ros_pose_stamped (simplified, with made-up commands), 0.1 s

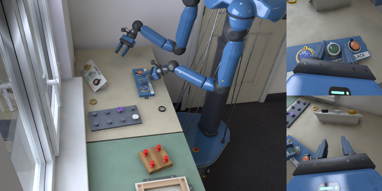R 493 -355 118, 72 34 -60, 42 -91 0, 45. L 421 -135 46, 67 -49 -56, -58 -81 0, 53. Base. Camera 1111 1255 1238, -34 -67 -65, -91 42 4
right_pose: {position: {x: 0.4933, y: -0.3553, z: 0.1184}, orientation: {x: -0.873, y: -0.194, z: -0.436, w: 0.097}}
right_gripper: {position: 0.0450}
left_pose: {position: {x: 0.4212, y: -0.1351, z: 0.0456}, orientation: {x: 0.841, y: -0.269, z: 0.446, w: 0.146}}
left_gripper: {position: 0.0528}
base: {forward: 0.0000, left: 0.0000, turn_left: 0.000}

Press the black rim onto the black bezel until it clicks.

right_pose: {position: {x: 0.4933, y: -0.3552, z: 0.1183}, orientation: {x: -0.873, y: -0.194, z: -0.436, w: 0.097}}
left_pose: {position: {x: 0.4210, y: -0.1350, z: 0.0457}, orientation: {x: 0.841, y: -0.269, z: 0.446, w: 0.146}}
left_gripper: {position: 0.0578}
base: {forward: 0.0000, left: 0.0001, turn_left: 0.000}
